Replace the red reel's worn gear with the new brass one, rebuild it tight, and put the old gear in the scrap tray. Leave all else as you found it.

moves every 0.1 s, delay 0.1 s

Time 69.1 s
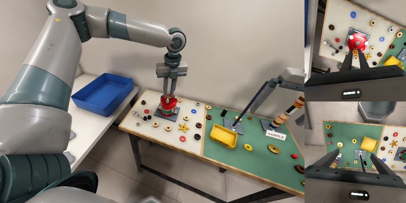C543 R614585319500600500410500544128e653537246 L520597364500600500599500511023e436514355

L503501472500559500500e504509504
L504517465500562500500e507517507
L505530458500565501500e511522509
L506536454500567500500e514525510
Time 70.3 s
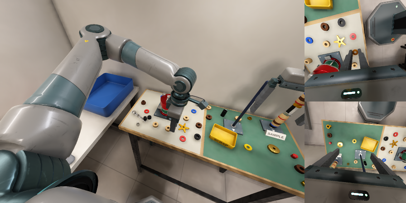C543 R614585319500600500410500544128e653537246 L525622329499600500448500414023e450534362

L499531497500519499500
L499521499
L499511500
hold
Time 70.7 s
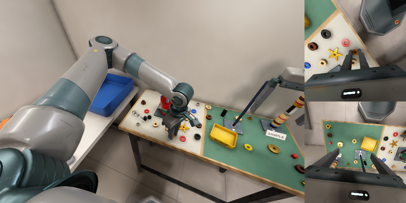C543 R614585319500600500410500544128e653537246 L525634327500600500423500436023e452542363

hold
hold
L499501500500500500511
hold
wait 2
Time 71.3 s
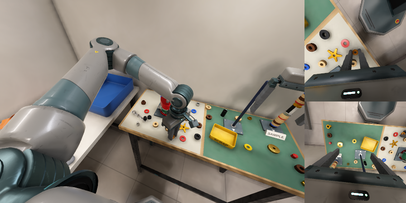C543 R614585319500600500410500544128e653537247 L525635328500600500423500437023e452543363

hold
hold
L500499500500500500500
L500490500500502500500
L499478504500507500500
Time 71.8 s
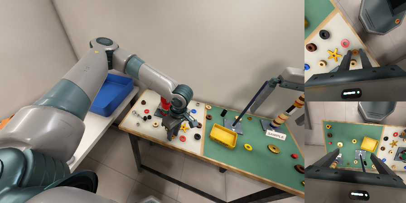C543 R614585319500600500410500544128e653537247 L525635328500600500422500437034e452543363

L497462515500515500500
L495452528500524500492
L493447539500530500500
L493446544500532500500e473473494
